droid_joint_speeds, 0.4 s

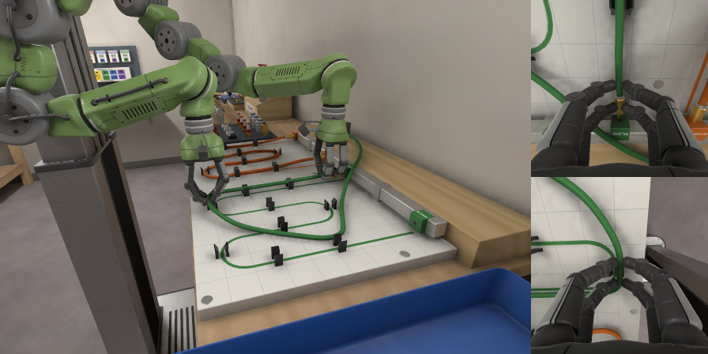R joints -2 -60 28 135 129 130 -46, 174 -212 0, 0 -7 -100, -100 1 0, 4, tips 18 -9 147, 18 11 147, -18 10 147, -18 -10 147. L joints -40 43 4 49 140 120 88, 501 -171 -6, -2 0 -100, 3 100 0, 5, tips 19 10 146, 18 -11 147, -18 -9 144, -18 11 145. Torso joints 784. Base. Camera 151 -815 299, 24 89 -40, 96 -27 -3

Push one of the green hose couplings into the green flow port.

[0.01, 0.07, -0.13, -0.04, 0.12, -0.18, 0.12, 1.00, 0.000, -0.015, 0.021, 0.000, 0.011, 0.027, 0.000, 0.012, 0.028, 0.000, -0.010, 0.028, -0.01, -0.04, 0.02, 0.03, -0.01, 0.02, 0.00, 1.00, 0.000, 0.012, 0.016, 0.000, -0.012, 0.026, 0.000, -0.012, 0.025, 0.000, 0.011, 0.025, -0.001, 0.001, 0.000, 0.002]
